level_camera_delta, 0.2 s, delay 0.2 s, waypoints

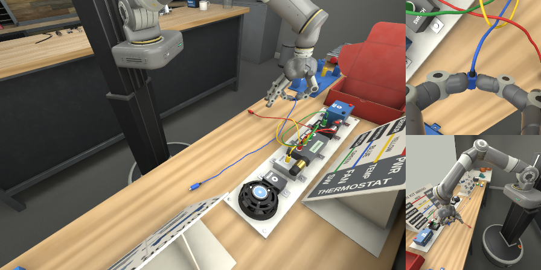R 353 431 680, 5 100 -8, -99 6 12, 7, tips 0 -18 157, 30 100 174, 0 13 160, -30 99 175. Base. Camera 1356, -4 67 74, 100 5 0

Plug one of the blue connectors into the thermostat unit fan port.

R506458466465489500493t500508496i500494502m500486492r500495501 B500500500
